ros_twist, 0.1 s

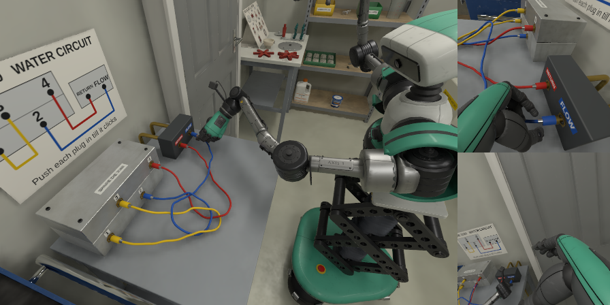R 446 -248 470, 24 82 -52, 97 -16 18, 96, tips 15 -12 123, 21 106 124, 4 106 125, -13 107 122, -28 104 102. L 725 129 45, 68 -2 -73, 13 -98 15, 9, tips 13 -30 124, 16 -63 125, 7 -44 69, -10 -41 63, -21 -39 57. Base. Camera 325 718 603, 31 -66 -68, -91 -41 -1

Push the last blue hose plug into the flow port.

right_twist: {linear: {x: 0.000, y: 0.000, z: 0.000}, angular: {x: 0.00, y: 0.00, z: 0.00}}
right_gripper: {position: 0.096}
right_thumb: {thumb_x: 0.000, thumb_y: 0.000, thumb_z: 0.000}
right_index: {index_x: 0.000, index_y: 0.000, index_z: 0.000}
right_middle: {middle_x: 0.000, middle_y: 0.000, middle_z: 0.000}
right_ring: {ring_x: 0.000, ring_y: 0.000, ring_z: 0.000}
right_little: {little_x: 0.000, little_y: 0.000, little_z: 0.000}
left_twist: {linear: {x: 0.008, y: 0.005, z: -0.010}, angular: {x: 0.00, y: 0.00, z: 0.00}}
left_gripper: {position: 0.003}
left_thumb: {thumb_x: 0.005, thumb_y: -0.011, thumb_z: -0.005}
left_index: {index_x: 0.000, index_y: 0.000, index_z: 0.000}
left_middle: {middle_x: 0.000, middle_y: 0.000, middle_z: 0.000}
left_ring: {ring_x: 0.000, ring_y: 0.000, ring_z: 0.000}
left_little: {little_x: 0.000, little_y: 0.000, little_z: 0.000}
cmd_vel: {linear: {x: 0.000, y: 0.000}, angular: {z: 0.00}}
